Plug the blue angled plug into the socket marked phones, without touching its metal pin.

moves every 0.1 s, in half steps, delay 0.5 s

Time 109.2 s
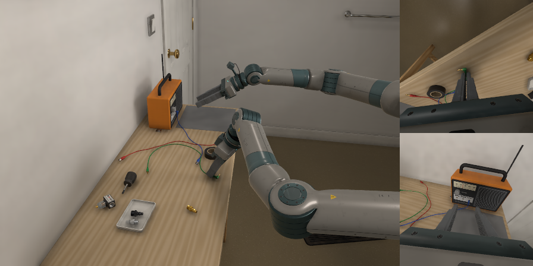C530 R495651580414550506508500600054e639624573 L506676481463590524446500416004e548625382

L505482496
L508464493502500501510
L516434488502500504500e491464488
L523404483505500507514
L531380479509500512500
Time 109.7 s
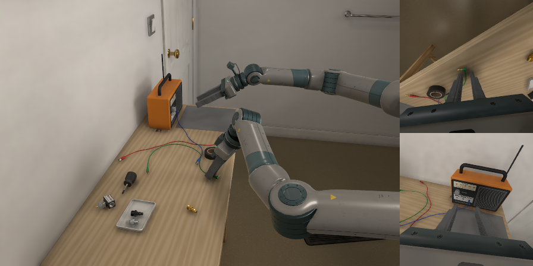C530 R495651580414550506507500600054e639624573 L506676481463590523446500416023e548625382

L534372478510500515507
L531386479510500515500
L523408483507500511500
L516444488505500507500
L508470493
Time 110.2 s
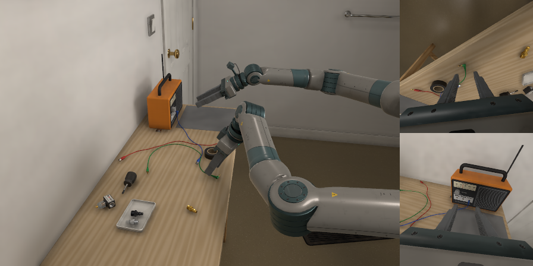C530 R495651580414550506507500600054e639624573 L508667480461589525446500416047e546620380

hold
hold
hold
hold
hold
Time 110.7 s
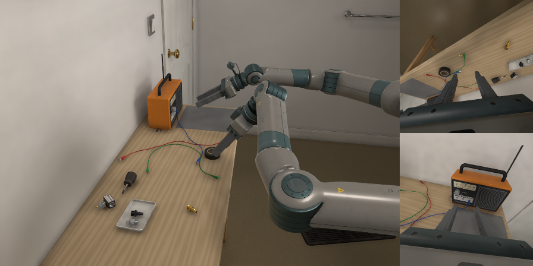C530 R495651580414550506507500600054e639624573 L513646476453583530446500416054e544612374

hold
hold
hold
hold
hold
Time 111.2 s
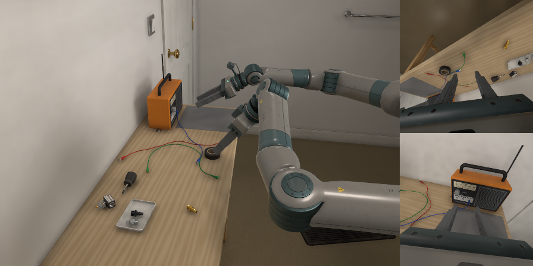C530 R495651580414550506507500600054e639624573 L514645476453583530446500416054e544611374

hold
hold
hold
hold
hold
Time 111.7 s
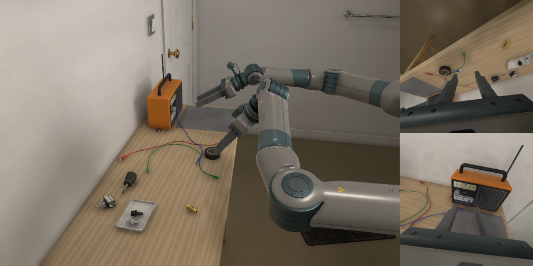C530 R495651580414550506507500600054e639624573 L514645476453583530446500416054e544611374

done
